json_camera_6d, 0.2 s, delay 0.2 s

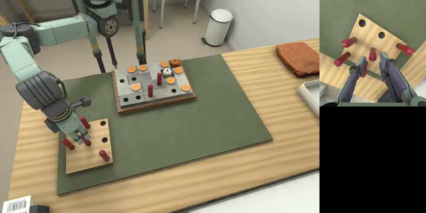R -274 93 613, -3 53 85, 70 62 -36, 33. Base. Camera 701, 3 -53 -85
{"arm": {"position": [-0.274, 0.093, 0.613], "rotation": [0.718, -0.582, 0.382, 0.696, 0.620, -0.362], "gripper": 0.033}, "base": [0.000, 0.000, 0.000]}

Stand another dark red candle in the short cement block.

{"arm": {"position": [-0.274, 0.110, 0.641], "rotation": [0.717, -0.583, 0.383, 0.697, 0.619, -0.362], "gripper": 0.033}, "base": [0.000, 0.000, 0.000]}
